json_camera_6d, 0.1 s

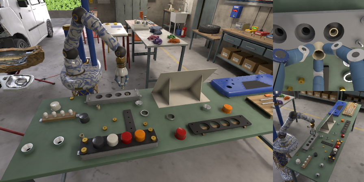R -106 -43 1077, -1 83 56, 94 20 -28, 16, tips 0 -16 146, 14 8 146, -14 8 146. Base. Camera 700, 1 -82 -57
{"arm": {"position": [-0.106, -0.043, 1.077], "rotation": [0.344, -0.521, 0.781, 0.939, 0.200, -0.281], "gripper": 0.016, "thumb": [0.000, -0.016, 0.146], "index": [0.014, 0.008, 0.146], "middle": [-0.014, 0.008, 0.146]}, "base": [0.000, 0.000, 0.000]}

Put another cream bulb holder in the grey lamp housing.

{"arm": {"position": [-0.105, -0.043, 1.078], "rotation": [0.344, -0.521, 0.781, 0.939, 0.200, -0.280], "gripper": 0.001, "thumb": [0.000, -0.007, 0.142], "index": [0.003, 0.000, 0.140], "middle": [-0.003, 0.002, 0.140]}, "base": [0.009, -0.037, 0.023]}
